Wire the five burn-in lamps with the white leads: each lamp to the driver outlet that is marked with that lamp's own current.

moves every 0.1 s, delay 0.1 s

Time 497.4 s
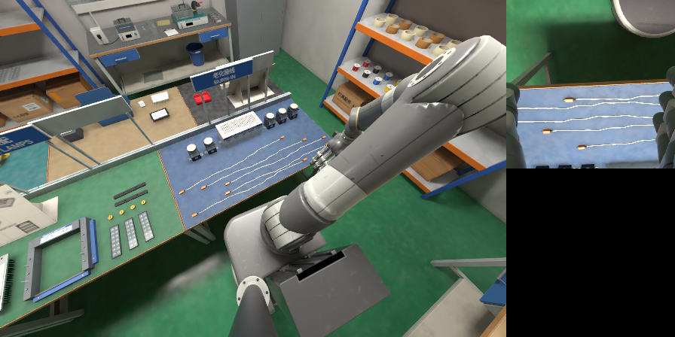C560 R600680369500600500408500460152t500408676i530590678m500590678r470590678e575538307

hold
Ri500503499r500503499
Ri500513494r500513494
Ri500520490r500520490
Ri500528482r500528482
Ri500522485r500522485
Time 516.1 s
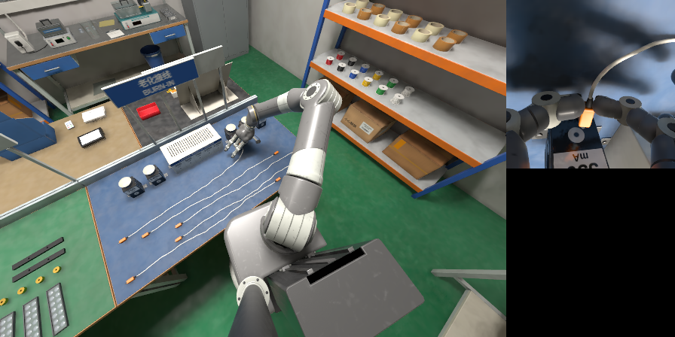C560 R479717421465594497439475425007t500482658i530594676m500512660r470595676e554590366

Rt500510494i500498501m500484490r500497502
R499500501500502500500t500507496i500497502m500489493
R496500505499506498500i500499501r500498501
R492500509498509497500r500500499
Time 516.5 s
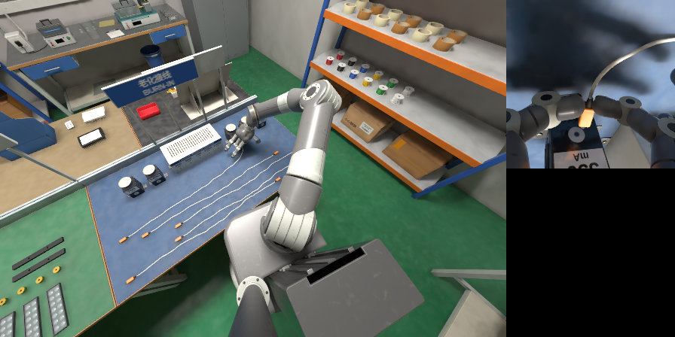C560 R479717421465594497438475426007t500482658i530593677m500512661r470593677e554590366

R491500509498506498500i500502499m500488493r500501499
R495501506t500509495m500485491r500502499
R497500505m500484490
R496500505t500511494m500483489
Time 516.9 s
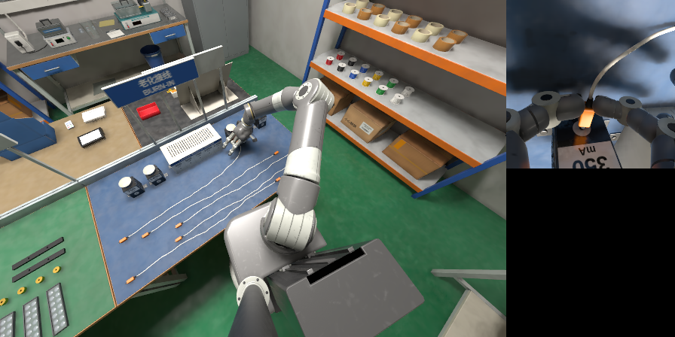C560 R476718425468595497431475432007t500482658i530594677m500512660r470593677e549590368

R494499506t500512494m500481489
R494499507t500513493m500479487
R493499508t500514492m500477485
R492499509t500515491m500475483
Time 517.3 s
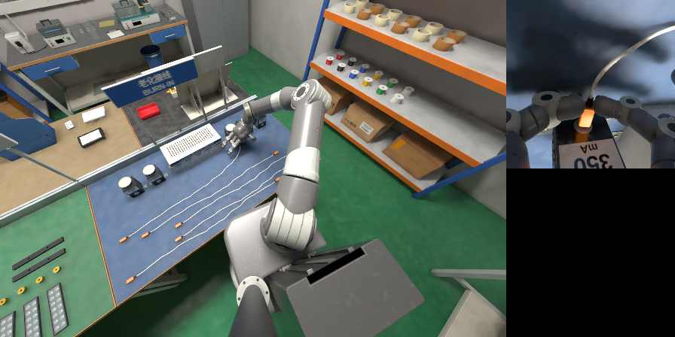C560 R475718426468595497431475432007t500482658i530594676m500512661r470594676e547591369

hold
Rm500476484
hold
hold
R497499503
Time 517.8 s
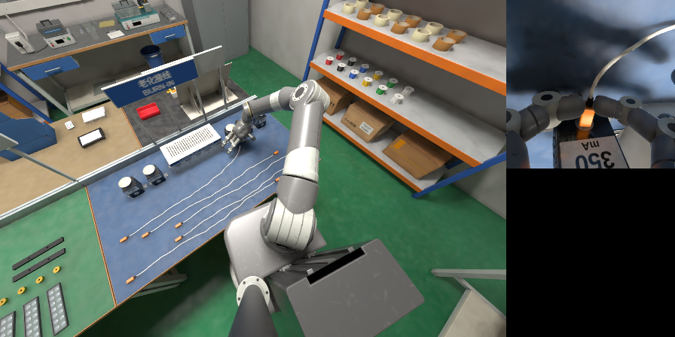C560 R474718427468595497431475432007t500482658i530594676m500512661r470594676e546592370

R499499500
R500499499
R500500498
hold
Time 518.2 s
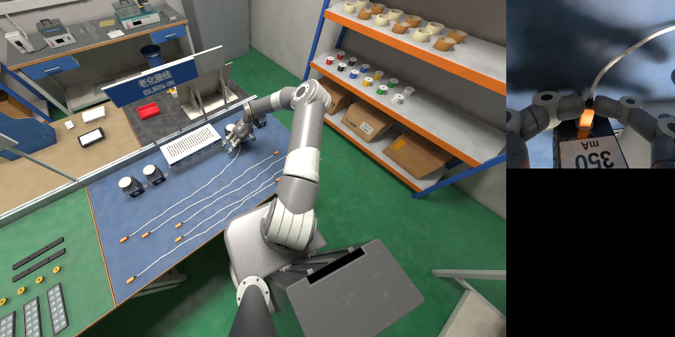C560 R475718427468595498431475432007t500482658i530594676m500512661r470594676e547591369

hold
Rt500508496m500487493
Rt500499500m500499500
Rt500498500m500501500
Rt500497500m500503500
Rt500496500m500505500
Rt500495500i500509496m500507500r500509496
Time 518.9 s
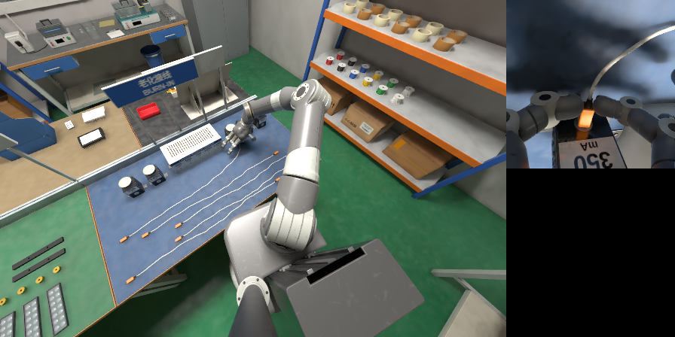C560 R475718427468595498431475432010t500480658i530594676m500513661r470594676e547591369

Rt500497500i500517491m500505500r500517491
Rt500501499i500517491m500503499r500517491
Ri500516489r500516489
Rt500502500i500514489r500515489
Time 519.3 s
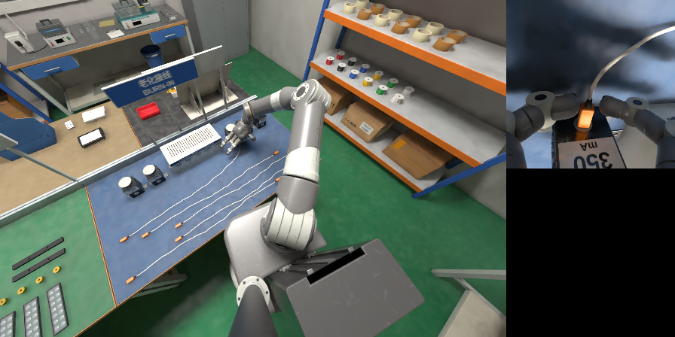C560 R475718427468595498431475432019t500477658i530608669m500519661r470608669e547591369

Ri500512491r500512491
hold
Ri500504497r500502498
Ri500501499r500502498
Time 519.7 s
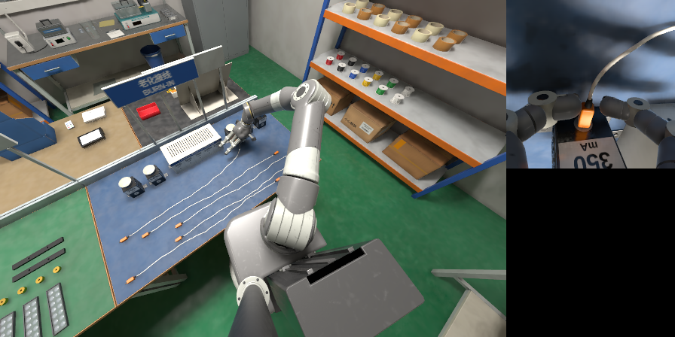C560 R475718427468595498431475432018t500479658i530623658m500519660r470623658e547591369

hold
R503494496t500493500m500507500
R510483489
R506476479500497500500
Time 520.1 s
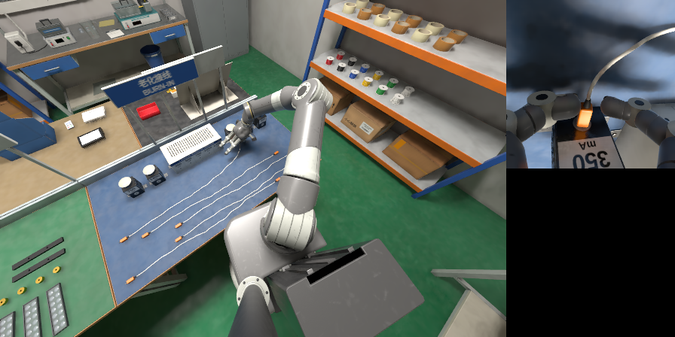C560 R476716425468595497431475432023t500476658i530624657m500522660r470622659e548590368

R491478466500491499500r500503497
R477484459501487499500
R470489458501487499500t500499500
R468491458501487499500
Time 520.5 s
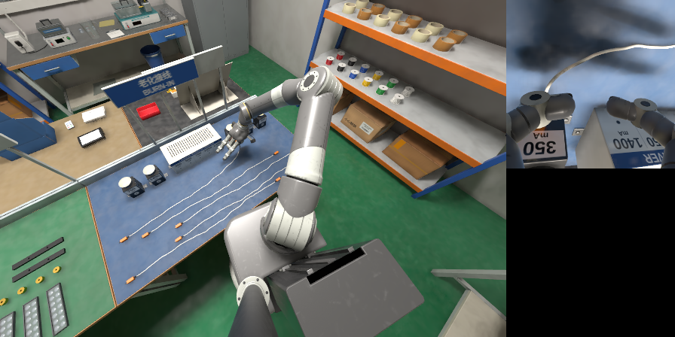C560 R471707410469595495441477423031t500472658i530624657m500526660r470622659e549578364

R466493459500486498500
R464495459500486499500
R464496460501487499500
R465496460501487499500r500504496
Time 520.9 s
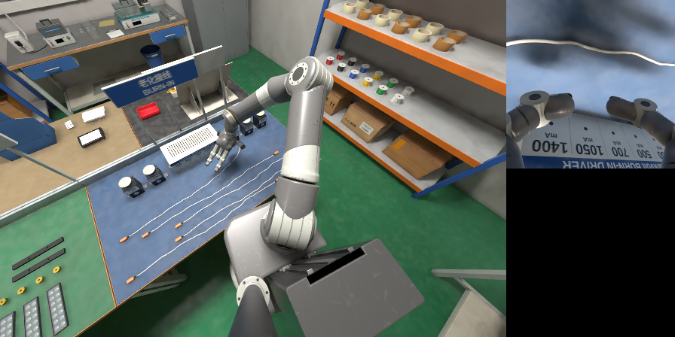C560 R456704392473596490458479412032t500471658i530624657m500526660r470622659e540572363

R464496461501487499500
R463498461501486499500
R463498461501486500500
R463498461501487500500
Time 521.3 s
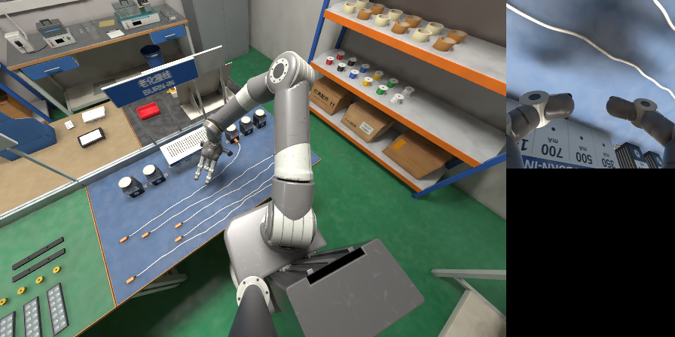C560 R440703374476596487477482404032t500471658i530624657m500526660r470622659e526568362

R464498462502487500500
R463499462502487500500
R463499462501487500500e467504497
R463500462501487500500e467506496
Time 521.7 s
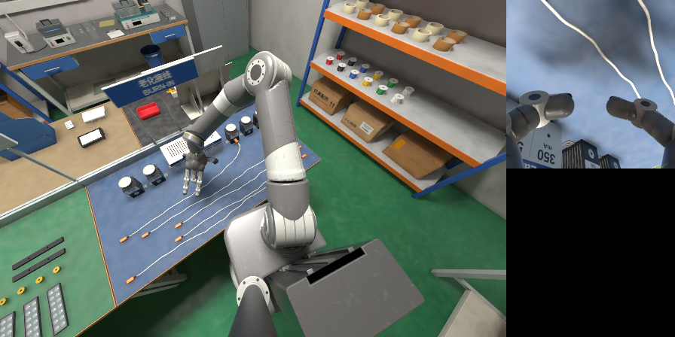C560 R423703357480597485497484401032t500471658i530624657m500526660r470622659e510567360

R463500462502487500500e464506493
R462500462502487500500e463506492
R462500462501487500500
R462501463501487500500
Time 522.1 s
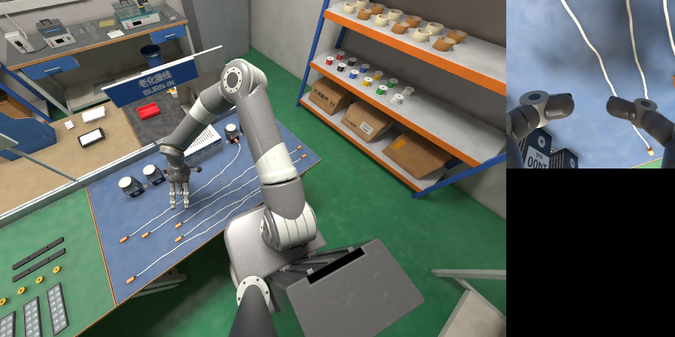C560 R407703340483597484517487402032t500471658i530624657m500526660r470622659e495570357

R462501462502487501500
R462501462502486501500
R463501463502487501500
R462502463501487501500
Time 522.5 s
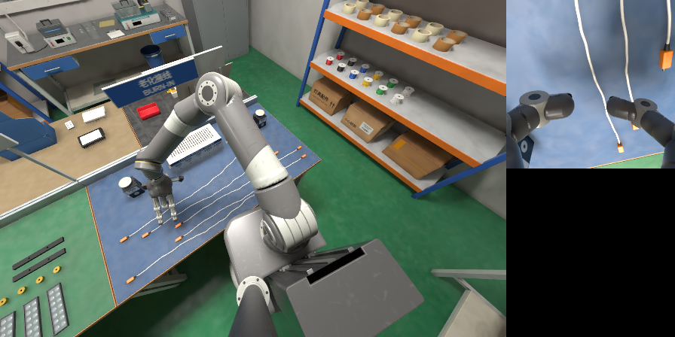C560 R390704323486598483537489408032t500471658i530624657m500526660r470622659e478575352

R461502463501487501500
R462503463502487501500
R462504463502487501500
R462504463502487501500
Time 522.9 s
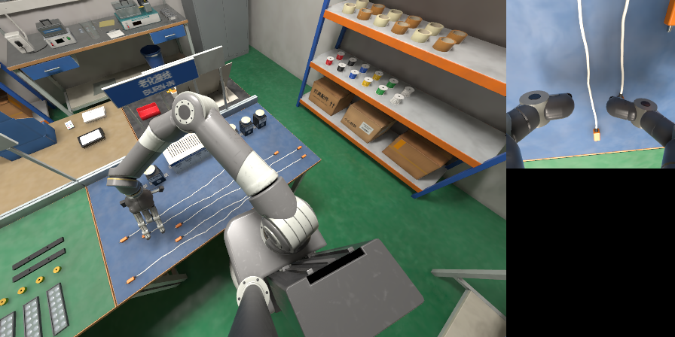C560 R373705306489598482555491417032t500471658i530624657m500526660r470622659e462582343

R462505463502487502500
R462506463501487502500
R462508464501487502500e471528469
R467510469501490502500e475528471
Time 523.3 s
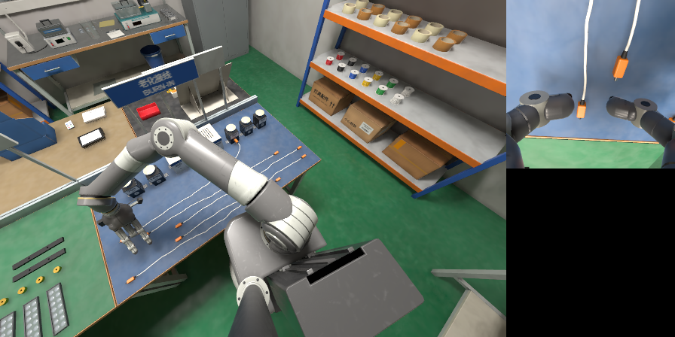C560 R356707290492598482571493430032t500471658i530624657m500526660r470622659e447592330

R475513476501495501500
R485510486
R494505495
hold
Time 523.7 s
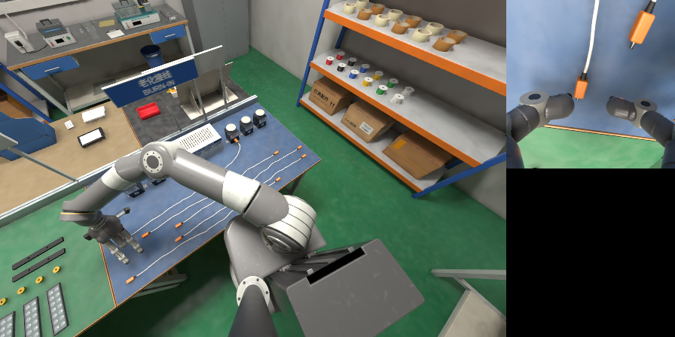C560 R347712281493598483576494435032t500471658i530624657m500526660r470622659e438602318

hold
hold
R499507502t500501500m500499500r500502498
R498515503500499501500t500503499i500496504m500496499r500499500
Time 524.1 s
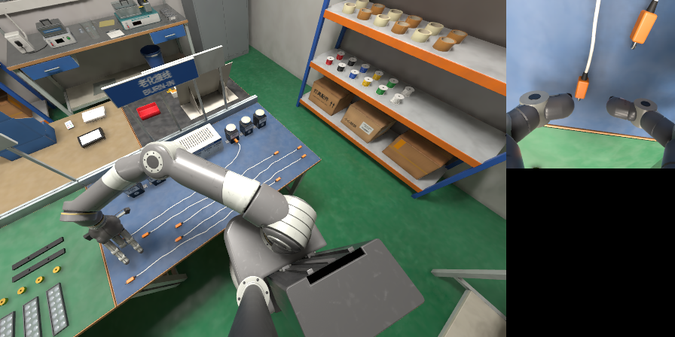C560 R347712281492598483576495435032t500471658i530624657m500526660r470622659e438602318

R498519502t500501500i500501500m500499500r500503498
R499519501500499500500t500502499i500497503m500497499r500502498
R500516500t500502500i500502498m500498500r500506495
R501512500t500501500i500501499r500504497
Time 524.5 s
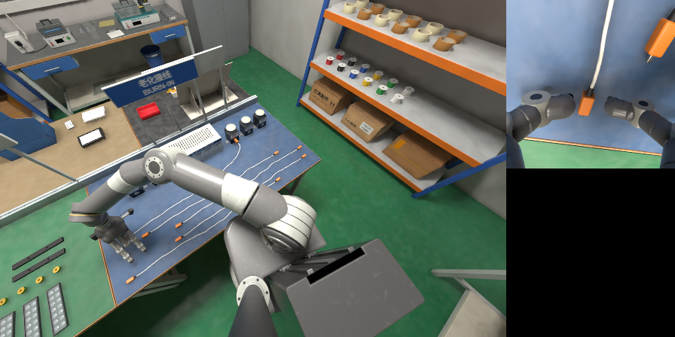C560 R346720282492598483577495436028t500473657i530623659m500524659r470620661e437608317

R500506501t500502500i500498501m500497499r500500499
Rt500500501i500502498m500499500r500502498
Rt500502499i500500499m500497499r500498502
Rt500501500i500505495m500500501r500503498
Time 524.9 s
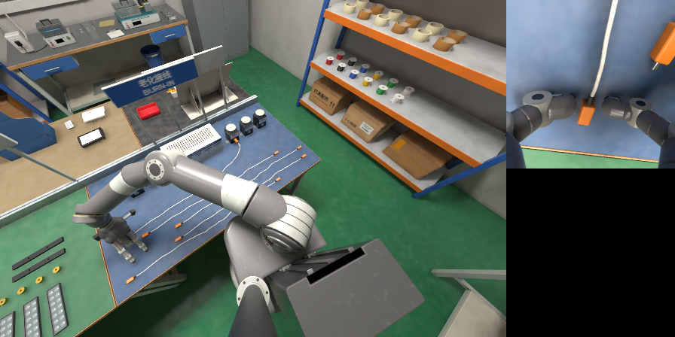C560 R346723282492598483577495436024t500474658i530619662m500521659r470622659e436610317

Rt500502499i500502498m500497499r500496503
Rt500502499i500500499r500496503
Ri500498501m500497499r500494505
Rt500502500i500498502m500498500r500498502
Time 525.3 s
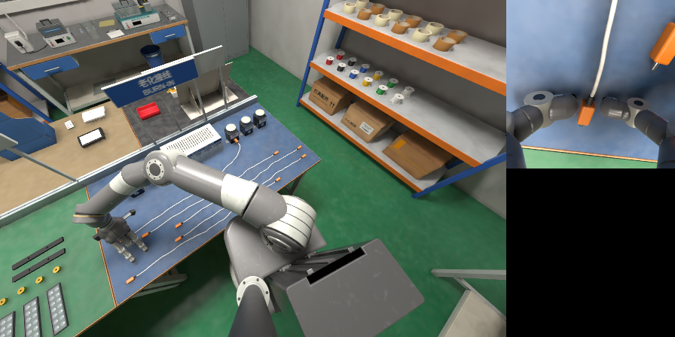C560 R346723282492598483577495436020t500476657i530617664m500519658r470616664e436610317

Rt500502500i500498501r500499500
Rm500498500
Rt500502500i500499501r500499500
Rt500502500m500498500r500494504
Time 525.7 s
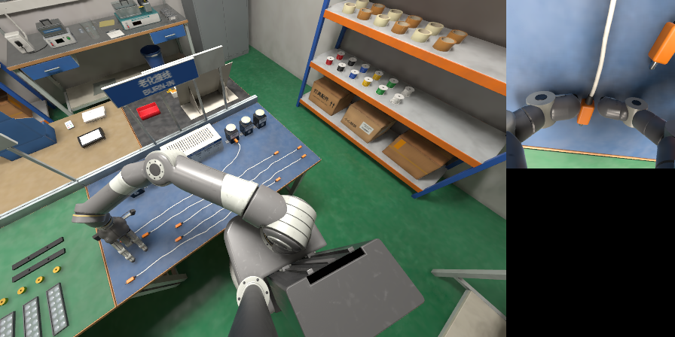C560 R346722282493598482577494436016t500477657i530614666m500517658r470613666e436610317

R500501500t500502500r500492505
Rt500502500m500498500
Rt500502500
Rm500498500
Rt500502499
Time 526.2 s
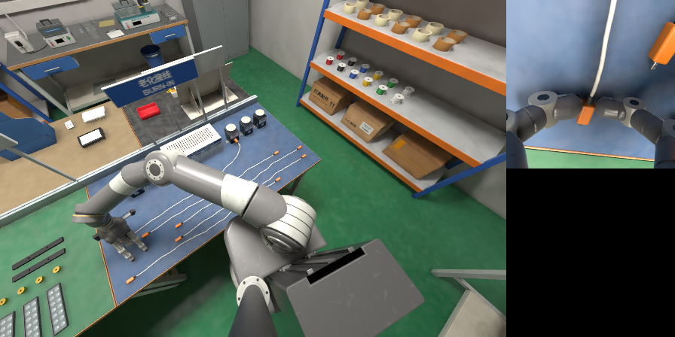C560 R346723282493598482577494436012t500480657i530615665m500515658r470606670e436610317

Rt500502499m500498500
hold
Rt500502500
hold
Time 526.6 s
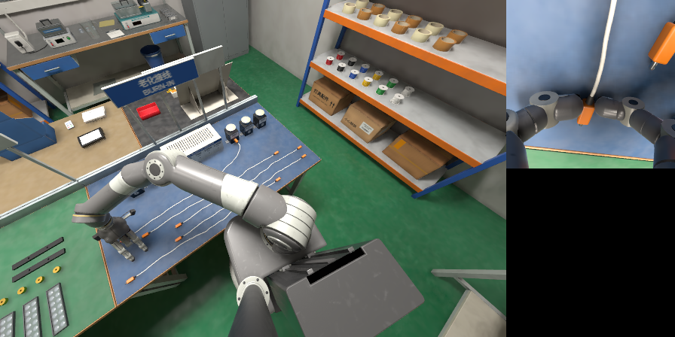C560 R346723282493598482577494436011t500480657i530615665m500514659r470606670e436610317

Rm500497499
R500498500t500504499m500495498r500501500
R501487502500502500500t500508496m500489494
R504474505500506500500t500513493i500498501m500482489r500498501
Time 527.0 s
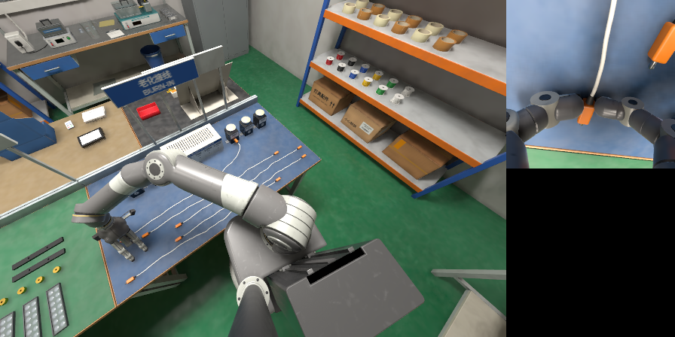C560 R346722282493598482577494436009t500481658i530615666m500514659r470607670e436610317

R511469512499511500500i500497502m500482489r500495502
R519471518498516499500t500511494i500496503m500484491r500494503
R523477524498518499500t500512493i500498501m500482489r500493504e523470528
R525482527498518499500t500513492m500480488r500493504
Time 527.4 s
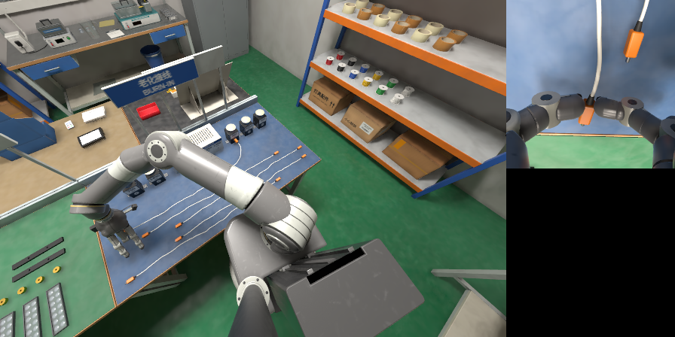C560 R352709288489598483563493422008t500482658i530608670m500513659r470602673e442597324

R527487529497518498500
R527490529497517498500t500514492i500496502m500478488
R527493530497517499500i500494503m500478487r500498501
R527494531497518499500
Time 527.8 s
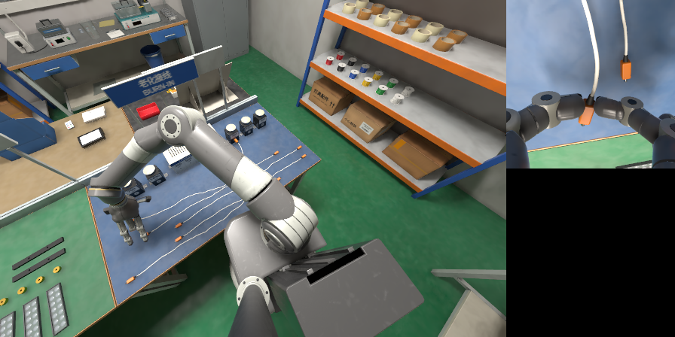C560 R363704301486597483539489409008t500482658i530606671m500513659r470596676e453586335

R527496531498518499500t500515491i500494503
R527498531498517499500i500494503
R527499532497517500500
R526499532497518500500i500496502
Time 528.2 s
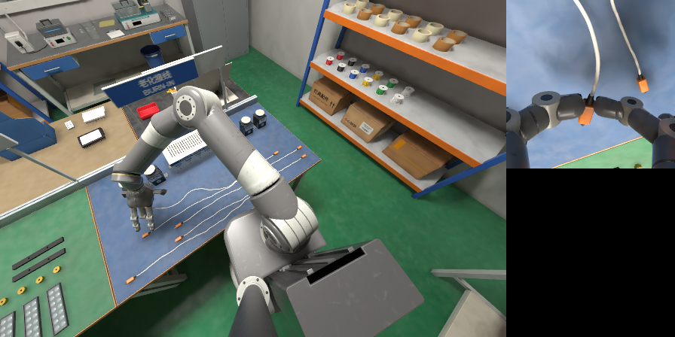C560 R375703315482597484512486402008t500482658i530599675m500513659r470595676e464578343

R526501532498518500500e525490514
R525503532498517500500i500497501e525492513
R525504533497517500500
R525504534498518500500
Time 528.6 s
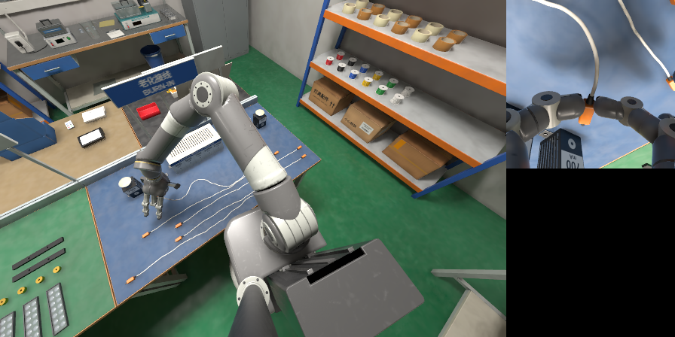C560 R387703329477596486485482403008t500482658i530595676m500513659r470595676e476573349

R524505533498518501500
R522507533498517501500
R521508535498517501500
R519510536498518501500
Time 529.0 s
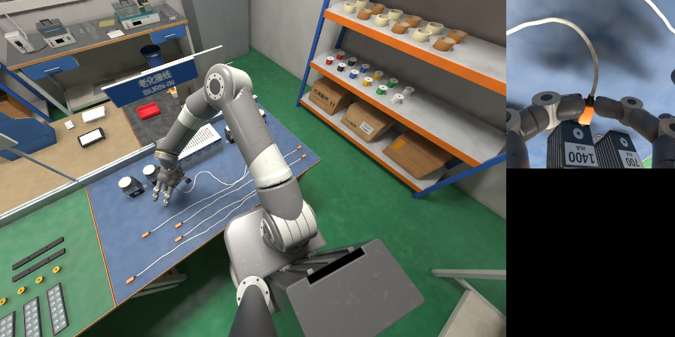C560 R396706344472595489459478411008t500482658i530594676m500513659r470595676e484570353

R516513536499518501500
R511515535499517502500
R504517530499513501500
R499516524500508500500
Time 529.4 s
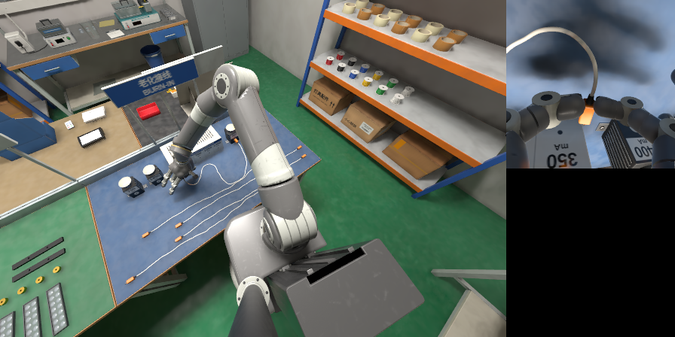C560 R402712360468595495438475426008t500482658i530594676m500513659r470595676e489571356

R498509513
R499502504
Rt500513492m500480488r500499500
R500500500500500501500t500510495i500498501m500485492r500498501
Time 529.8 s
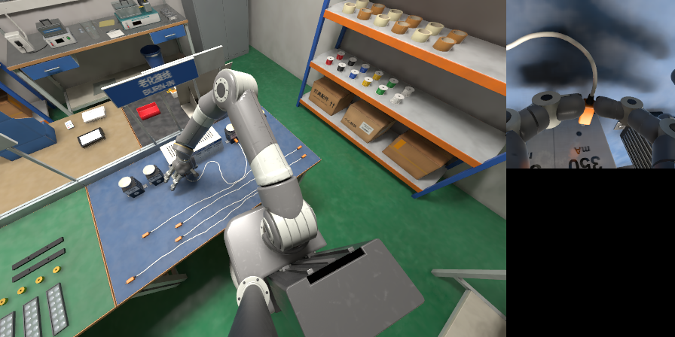C560 R402715365468595497435475428008t500482658i530594676m500513659r470595676e488575358

Rt500507496i500497501m500490495r500497501
Ri500499501r500499500
hold
R497499504500501500500i500501499r500501499
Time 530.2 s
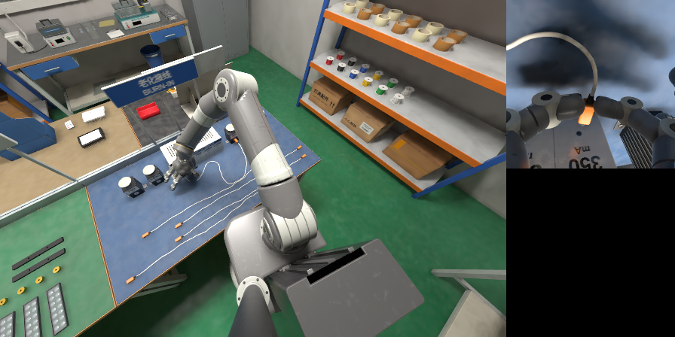C560 R402715365467594496435474429008t500482658i530593677m500513659r470592677e488575358

R495499509500502499500
R495500508
R495500506
R496499506
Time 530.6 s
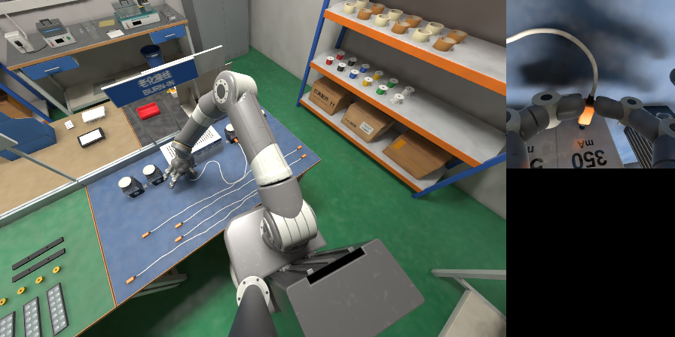C560 R400715368468595497433475430008t500482658i530593676m500513659r470593677e488577358

R496499507
R497500506
R496500507t500508495i500501500m500488493r500501500
R495500509t500510495m500485492
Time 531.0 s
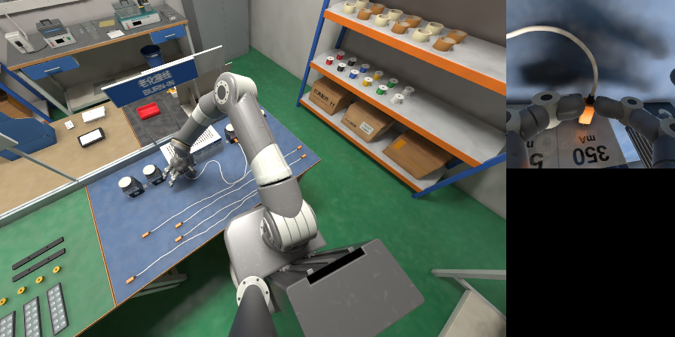C560 R398715370468595497433475430008t500482658i530593676m500513659r470593676e488578359

R494500509t500511494i500501500m500483490r500501500
R494499508500500501500t500512493m500481489
Rt500514492m500479487
Rm500478487
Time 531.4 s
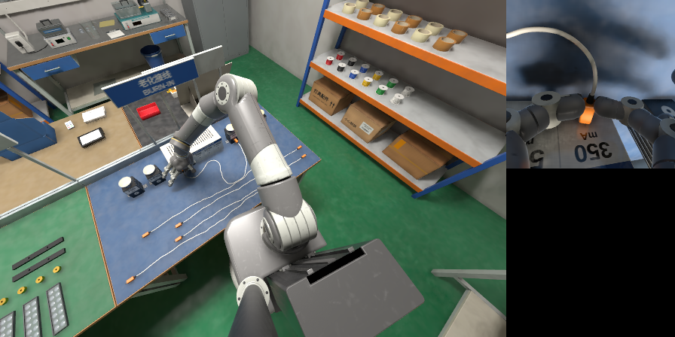C560 R397715371468595496433474430008t500482658i530595676m500513659r470595676e488580360

Rm500478486
hold
R498499503
R500499500
R501499499
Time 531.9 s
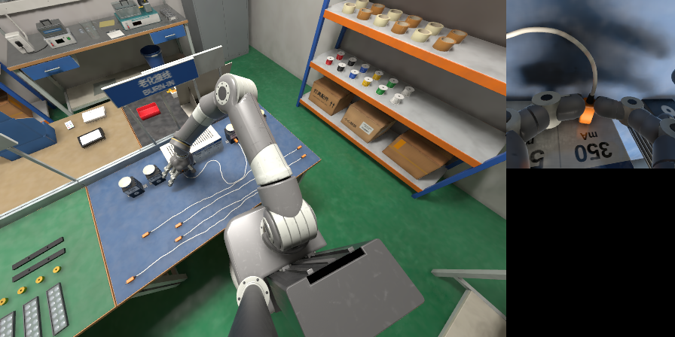C560 R397715371467594497433474430008t500482658i530595676m500513659r470595676e488580360

R501500499
R501500499
Rt500511494i500499501m500483490r500499501
Rt500508496i500496502m500488494r500496501
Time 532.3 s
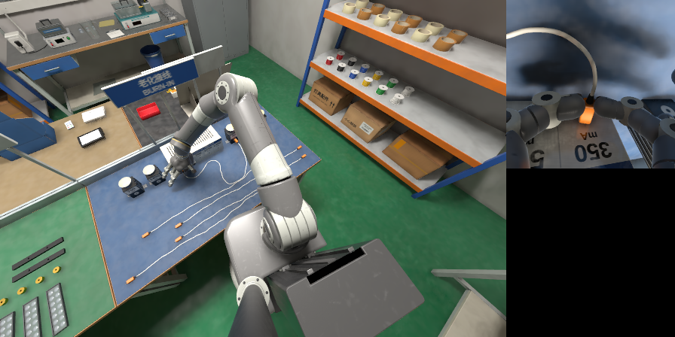C560 R398715371467594497433475430008t500482658i530594677m500513659r470594677e488579359

Rt500506497i500498501m500490495r500498501
hold
Rt500505497i500501499m500492496
Rt500502499i500501500m500497499
Rt500499500m500501500r500499500
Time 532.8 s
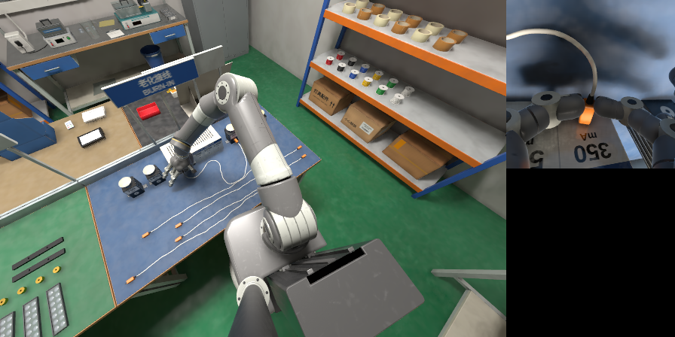C560 R398715371467594497434474430008t500482658i530593677m500513659r470593677e488579359

Rt500498500m500502500
Rt500496500i500499500m500503500
Rm500503500
hold
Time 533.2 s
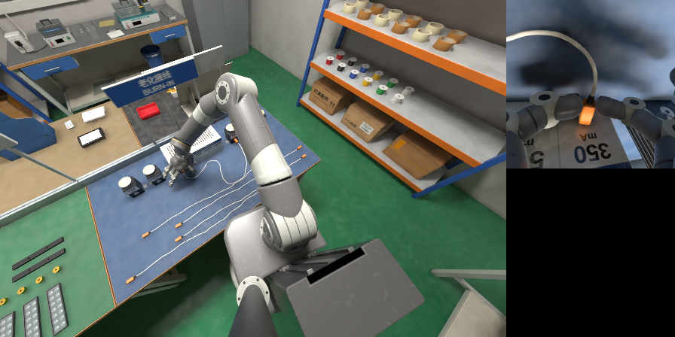C560 R398715371467594497434474430013t500479658i530593677m500516660r470592677e488579360

Rt500499500i500515493m500502500r500514493
Ri500517491r500517491
Rt500501499i500521487m500501500r500522488
Ri500519487r500519487
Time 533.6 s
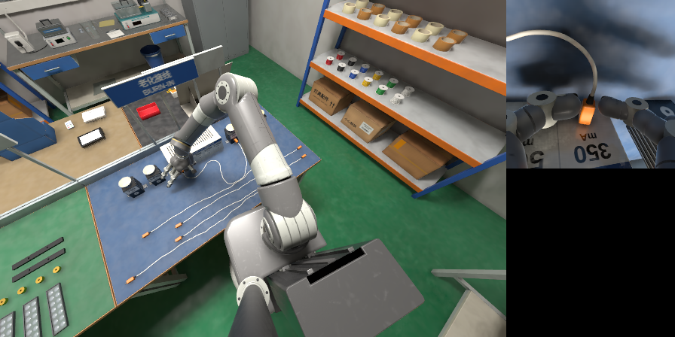C560 R398715371467594497434474430017t500478658i530606671m500518660r470604671e488579360

Rt500501500i500514489r500516489
Ri500509493r500510492
R501498499t500496500i500503497m500505500
R507489493t500493500i500503497m500508500r500502498
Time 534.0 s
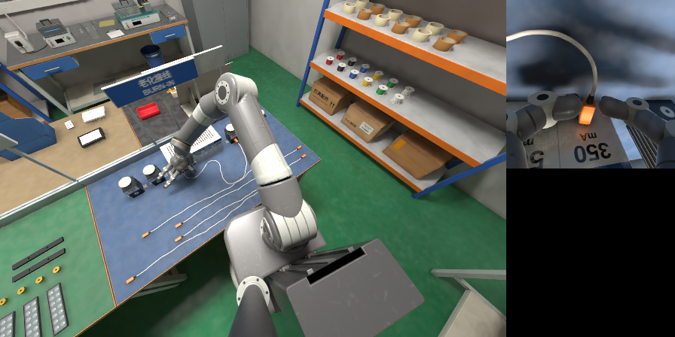C560 R398715371467594497434474430017t500479658i530620661m500519660r470623659e488579360

R513479486500499500500t500493500i500505496
R510477478501492499500r500501499
R503481472501485498500
R497487469501483498500
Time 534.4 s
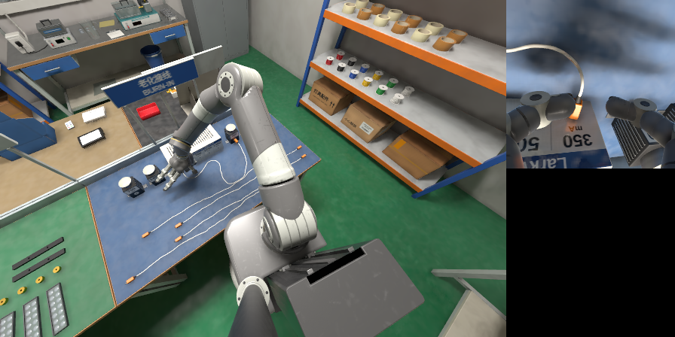C560 R401707363468595495439476424031t500472658i530622659m500526660r470624657e491571357

R494490468501482498500
R491492467502481498500
R489494467502482498500
R488496467501482499500
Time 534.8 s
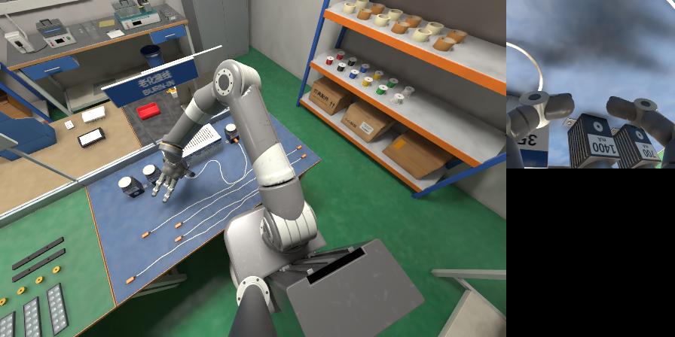C560 R399703349473596490462480410032t500471658i530623658m500526660r470624657e490569355

R488497468502482499500
R488498468502482499500
R487498467502482499500
R487499468502482499500
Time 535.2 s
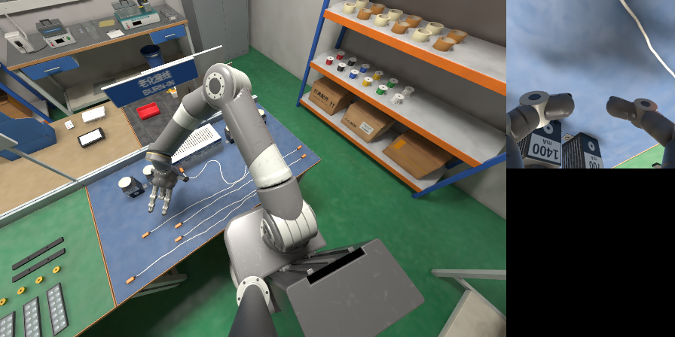C560 R394701334478596486489483402032t500471658i530623658m500526660r470624657e484569352

R486500469502482500500
R485501469502482500500
R486501469502482500500
R486502468502483500500
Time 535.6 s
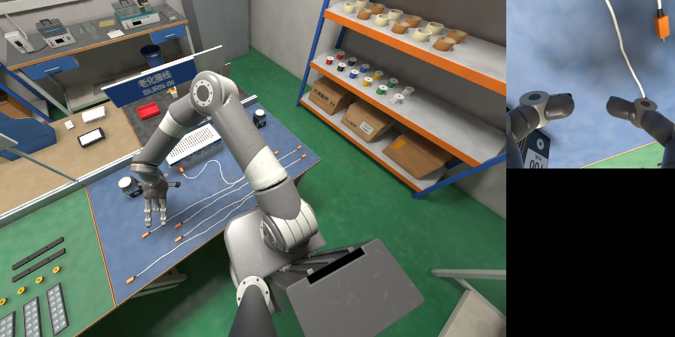C560 R387701320483597483517486402032t500471658i530623658m500526660r470624657e476572349

R485503469502483500500e480511492
R485504469502482501500e480512491
R485505470502482501500e479511488
R486505470502482501500e479512487
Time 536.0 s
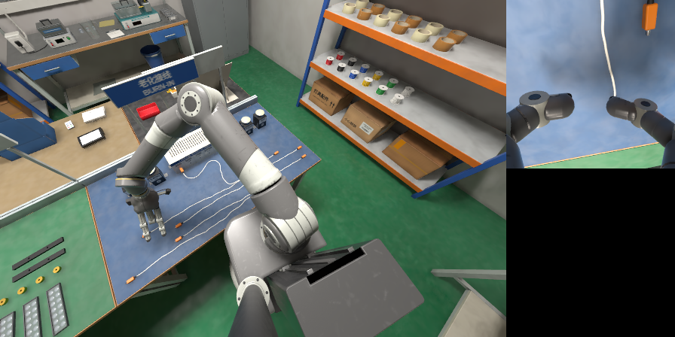C560 R381703306487598482543490410032t500471658i530623658m500526660r470624657e467577344

R485506470503482501500e479512486
R485509470502482501500
R485511471502483502500
R487514477502487502500
